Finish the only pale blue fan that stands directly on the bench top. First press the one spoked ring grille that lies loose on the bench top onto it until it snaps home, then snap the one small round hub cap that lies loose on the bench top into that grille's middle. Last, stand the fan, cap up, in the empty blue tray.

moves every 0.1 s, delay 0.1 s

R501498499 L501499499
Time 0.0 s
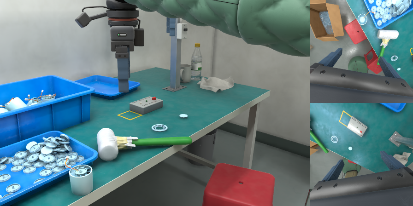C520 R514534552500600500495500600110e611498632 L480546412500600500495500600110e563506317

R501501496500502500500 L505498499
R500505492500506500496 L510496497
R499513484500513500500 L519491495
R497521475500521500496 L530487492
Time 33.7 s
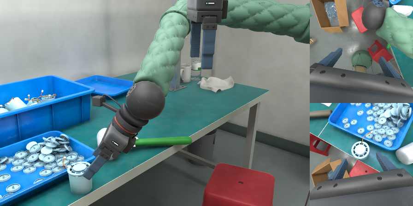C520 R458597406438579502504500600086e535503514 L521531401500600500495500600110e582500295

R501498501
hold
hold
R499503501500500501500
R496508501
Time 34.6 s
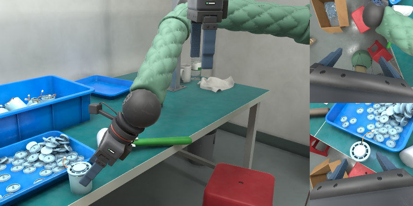C520 R455603406438578502504500600086e534507512 L521531401500600500495500600110e583500295

R493515502
R494510501
R498505500
hold
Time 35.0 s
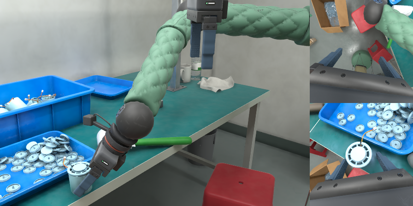C520 R452610406438578502504500600086e533512510 L521531401500600500495500600110e583500295

hold
R501498501500500500460
R501498501500500500460
R501498501500500500460
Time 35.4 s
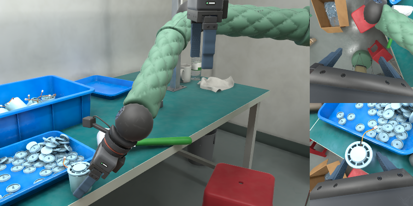C520 R451610406438578502504500600075e533513510 L521531401500600500495500600110e583500295

R501498501500500500478
hold
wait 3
R501491501
R501482501499500500500
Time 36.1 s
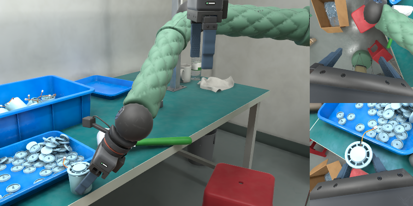C520 R451610406438579502504500600054e533513510 L521531401500600500495500600110e583500295

R500467503
R500456506500501500500
R498447513500503500500
R496447520500505500500
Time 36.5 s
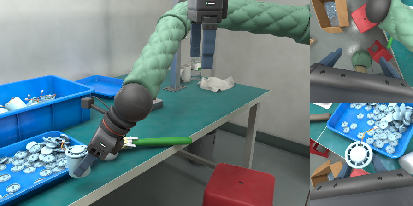C520 R451596408438579503505500600054e534506513 L521531401500600500495500600110e583500295

R492451530500506500500e504478515
R490459539500508500500
R488468548500510500500
R487478552500511499500
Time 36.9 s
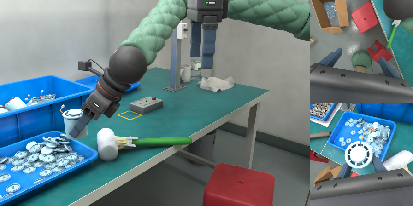C520 R448577421439579509515501599054e537494522 L521531401500600500495500600110e583500295

R486486555500512500500
R486493556500513500500
R486496557501513500500
R486497557500513500500
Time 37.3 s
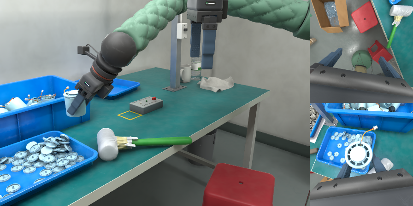C520 R442573444442579519532501595054e539491535 L521531401500600500495500600110e583500295

R486498557500513500500e503504518
R486498558500513500500e502506516
R486497557501512500500e502508516
R487498557500512500500e501510515
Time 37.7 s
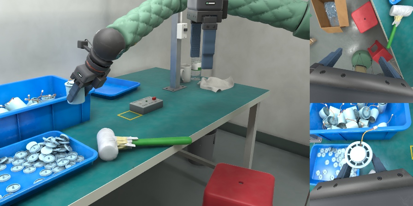C520 R436573468446579530549500587054e542490545 L521531401500600500495500600110e583500295

R487499556500512501500
R487499557500513501500
R488498557500513500500
R488498558500513500500
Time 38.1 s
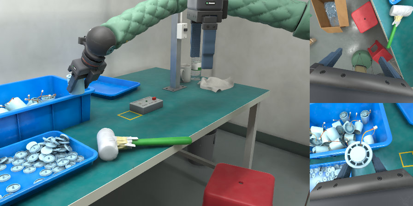C520 R430573492452579539564501577054e544491555 L521531401500600500495500600110e583500294

R489498557501512500500
R490498558501513500500
R491498557500513500500
R492498557500513500500e499512505
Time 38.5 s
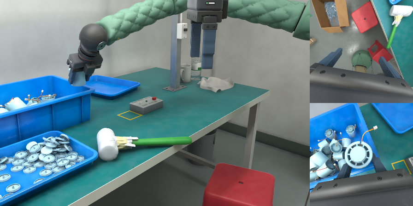C520 R426573516461579547577500563054e546494562 L521531401500600500495500600110e583500294

R493498557500512501500e499511505
R494498558500512501500e499512505
R495498557500512500500
R496498556500513500500
